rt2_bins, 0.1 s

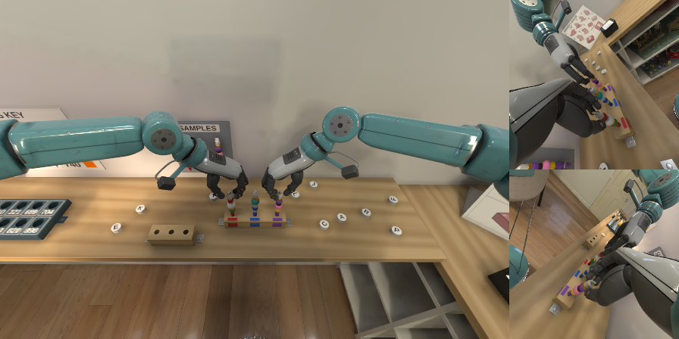R 455 -69 141, 0 0 -100, -3 100 0, 13, tips 12 34 123, 24 62 125, 5 62 125. L 453 67 140, 0 0 -100, -22 98 0, 21, tips 15 -29 124, 24 -66 125, 6 -65 125. Base. Head 0 45. Camera 135 0 547, 71 0 -71, 0 -100 0

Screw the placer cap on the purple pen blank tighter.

0 129 129 128 128 128 168 211 129 127 128 128 128 128 128 128 128 128 128 128 128 128 129 198 128 128 128 128 128 128 128 128 128 128 128 128 128 128
